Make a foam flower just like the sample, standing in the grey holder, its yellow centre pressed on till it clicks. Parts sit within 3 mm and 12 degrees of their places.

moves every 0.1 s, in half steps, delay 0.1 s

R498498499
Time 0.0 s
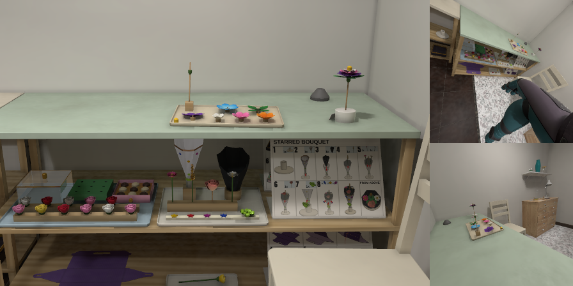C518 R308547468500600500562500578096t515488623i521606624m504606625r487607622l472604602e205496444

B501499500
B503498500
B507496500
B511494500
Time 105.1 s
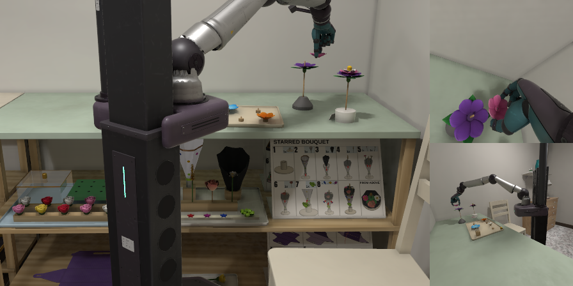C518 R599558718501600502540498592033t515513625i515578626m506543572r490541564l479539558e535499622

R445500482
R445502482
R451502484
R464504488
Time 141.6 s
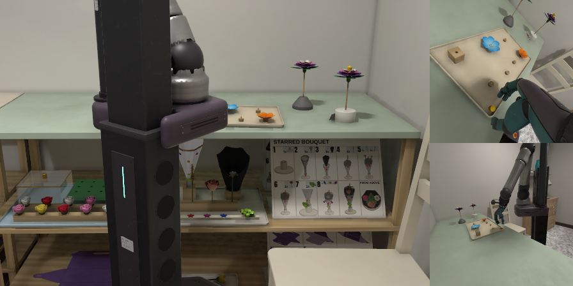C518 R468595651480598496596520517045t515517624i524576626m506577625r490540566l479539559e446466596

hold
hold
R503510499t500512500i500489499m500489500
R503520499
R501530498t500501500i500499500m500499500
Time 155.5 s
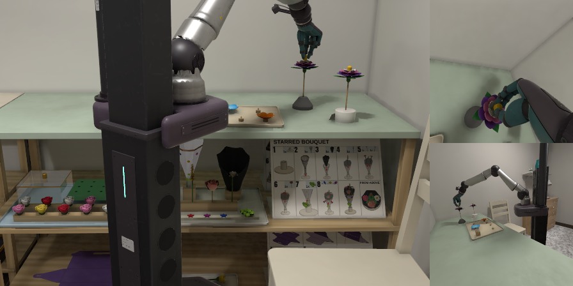C518 R586559713500600500562500578008t515536624i524558625m506558625r490543556l478541551e517484623

hold
hold
R501502498
R501504498
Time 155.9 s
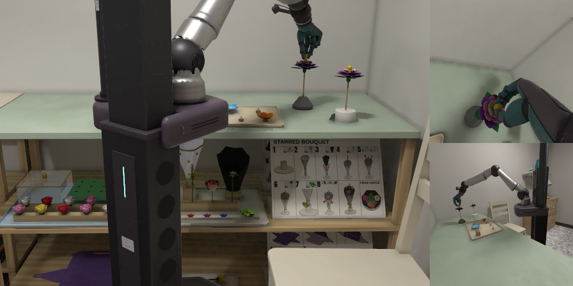C518 R586559713500600500562500578008t515536624i523558624m506558625r490543556l478541551e517484623

R501508498
R501508498
R501508498
R503508499
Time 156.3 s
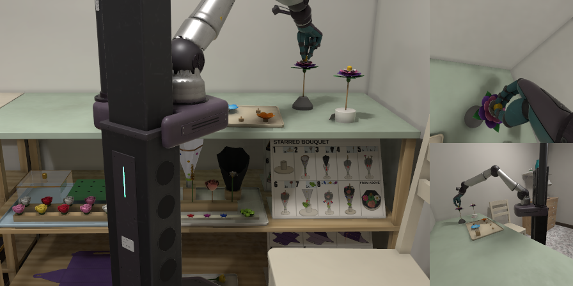C518 R586560713500600500562500578008t515536624i523558624m506558625r490543556l478541551e517484623

hold
hold
hold
hold
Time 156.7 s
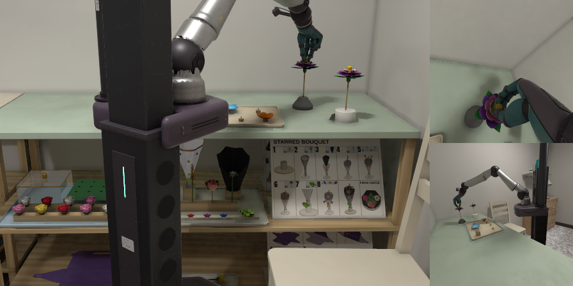C518 R587562713500600500562500578008t515536624i523558624m506558625r490543556l478541551e518485624

R499500497t502522491i498489496m500489494
R499504497t502525490i498487496m499488494
R499508497
R499510497i498487495
R499512497m500487494
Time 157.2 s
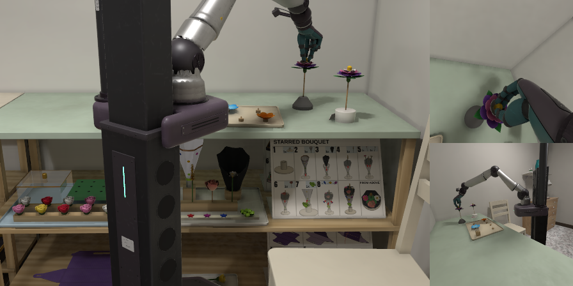C518 R587562713500600501562499578007t515536624i523558625m505558625r490543556l478541551e518485624

R499516497
R499518497
R499520496497500501500
hold
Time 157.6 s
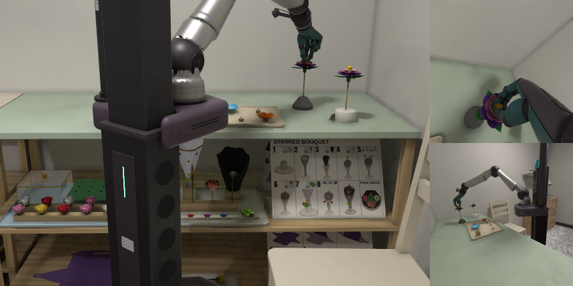C518 R587563714501600501562499578006t514536624i523558625m506557625r490543556l478541551e518485624

R499518496
R497512495
R497506495
R497500495
R499496496
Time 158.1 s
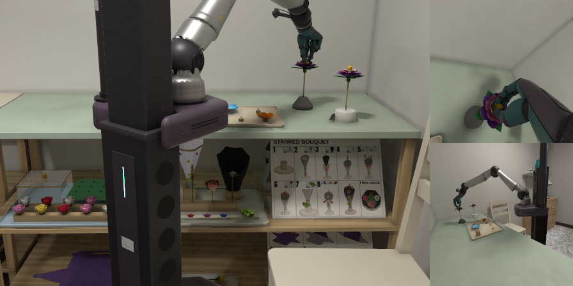C518 R587563714501600500562499578007t514536624i523558625m506558625r490543556l478541551e518486624

hold
hold
hold
R499498497t502513496i499494498m500494497
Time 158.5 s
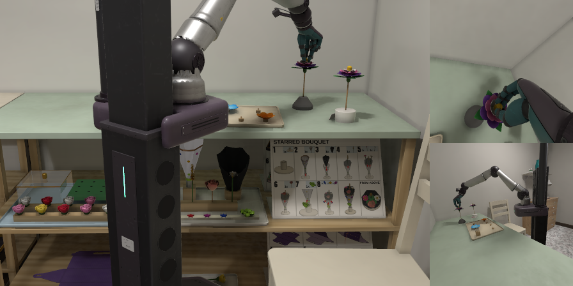C518 R587562713500600500562500578007t514536624i523558625m506558625r490543556l478541551e518486624

Rt500501500i500499500m500499500
Rt500498500i500502500m500502500
Rt500497500i500504500m500504500
hold
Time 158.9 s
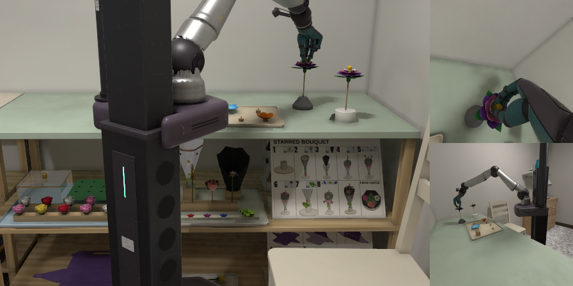C518 R587562713500600500562500578011t514534624i524559625m506559625r490543556l478541551e518485624

Ri500502500
hold
hold
R499494497t500498500
R499486497
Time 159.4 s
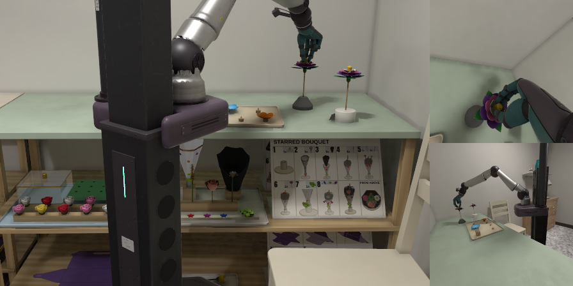C518 R587562713500600500562500578013t514533624i524562625m506561625r490543556l478541551e518485624

R501476498
R501468498i500499500m500501500r500499502l500499502
R497464491500498500500t501500500i500500501r500498506l500499503
R487458475r500499504l501497504
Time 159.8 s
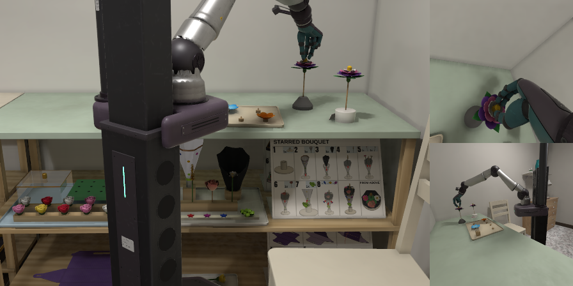C518 R587559713500600500562500578016t514531624i524562625m506562625r490543556l478541552e518485624

R474458456500496500500i500501500r500497504l501499505
R461466439500494500500r500498504l500500503
R454480426500492500500l500500503
R450494421500492500500
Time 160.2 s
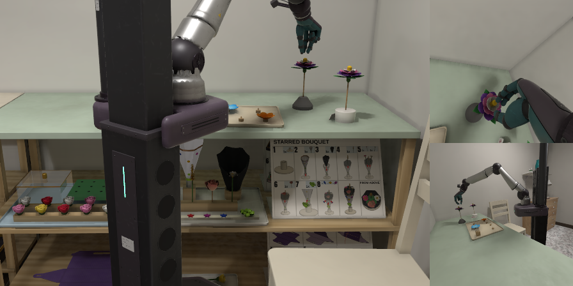C518 R583553708500600500561500580016t515531624i524562625m506563625r490540562l479539557e514478618

R451506419500492500500r500500502
R448518420500492500500l500500501
R454528426499494502500r500501501
R463538440499494502500r500501501
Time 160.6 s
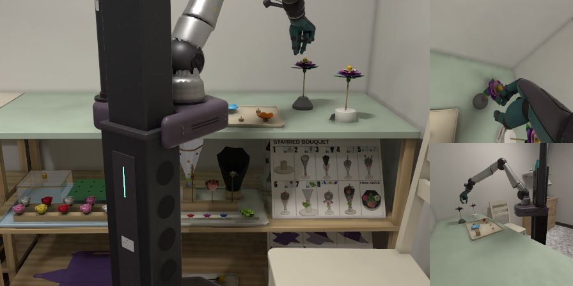C518 R575553695501600500557500582016t515531624i524562625m506563625r490539565l478539559e509470607

R474540456
R483536474
R492524485
R496512492
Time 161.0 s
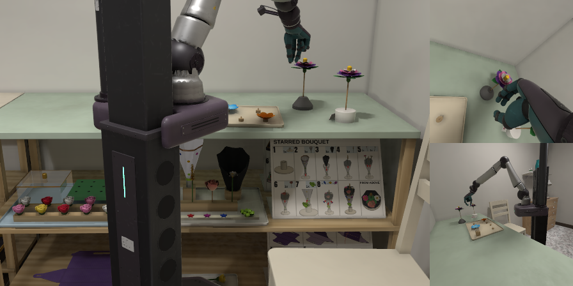C518 R570560687500600500555500584016t515531624i524562625m506563625r490540566l478539559e508467602

hold
hold
hold
R499514496t500493500i500507500m500507500
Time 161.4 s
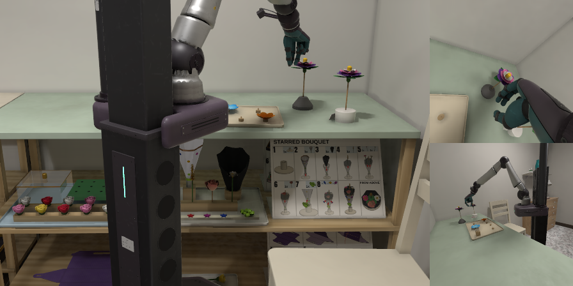C518 R569562687500600500555500584016t515531624i524562625m506563625r490540566l478539559e508467602

R497532495t500481500i500519500m500519500
R496558492t500478500i500522500m500522500
R496576494i500516500
R497588495
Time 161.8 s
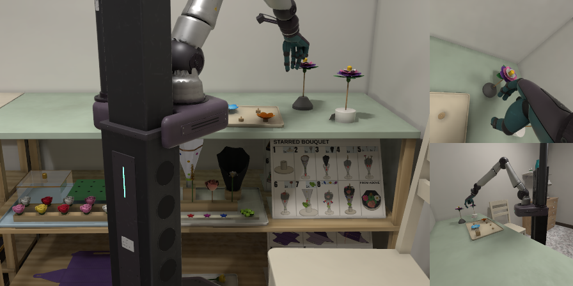C518 R569568686500600500555500584053t515513624i524581625m506582625r490540566l478539559e509468603

R501592498t500497500
R503592503
R506592506
R508588513
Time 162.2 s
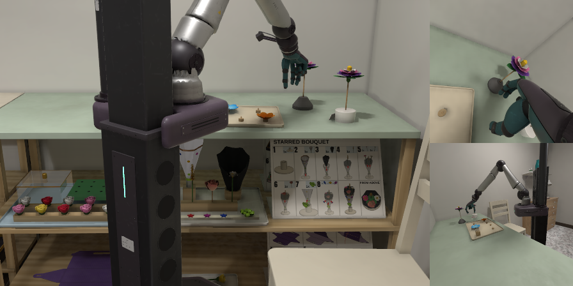C518 R569583686500600499555501584062t515508624i524585625m506586625r490540566l478539559e515473607

R512582516
R513572519
R512558521
R513544519
